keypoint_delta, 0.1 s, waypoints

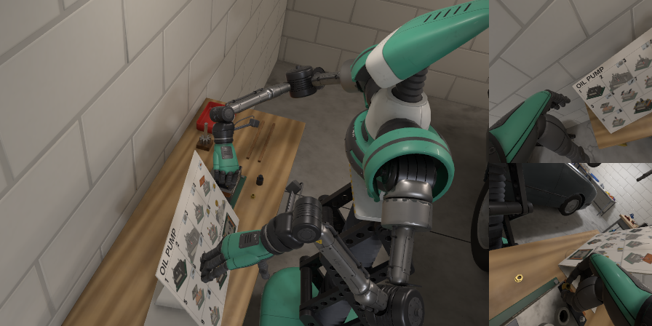R 62 1044 1056, 0 100 0, 24 0 -97, 4, tips 16 32 124, 16 59 124, 7 43 66, -10 41 59, -22 41 53. L 68 790 554, 0 100 0, 100 0 -9, 96, tips 15 12 123, 21 -106 124, 4 -106 125, -13 -107 122, -28 -104 102. Base. Camera 1132, 7 67 74, 99 -11 0

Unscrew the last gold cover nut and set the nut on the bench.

R499501499508499497495499505t499501500i500500500m500500500r500501500l501501500 L500500500500499500500500500 B500500500
